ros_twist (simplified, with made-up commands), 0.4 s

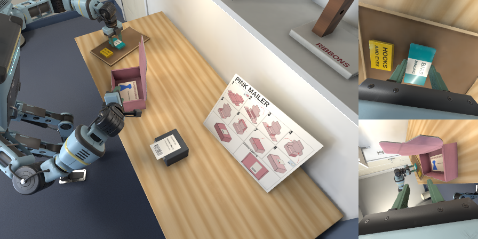R 578 -201 998, 9 91 -40, 1 -41 -91, 44. L 541 399 800, 0 1 -100, 78 63 0, 53. Base. Camera 712 -805 1694, 10 53 -84, 98 -19 0

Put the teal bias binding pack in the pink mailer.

right_twist: {linear: {x: 0.000, y: 0.000, z: 0.000}, angular: {x: 0.00, y: 0.00, z: 0.00}}
right_gripper: {position: 0.044}
left_twist: {linear: {x: 0.001, y: -0.118, z: 0.178}, angular: {x: 0.00, y: 0.00, z: -0.29}}
left_gripper: {position: 0.043}
cmd_vel: {linear: {x: 0.000, y: 0.000}, angular: {z: 0.000}}
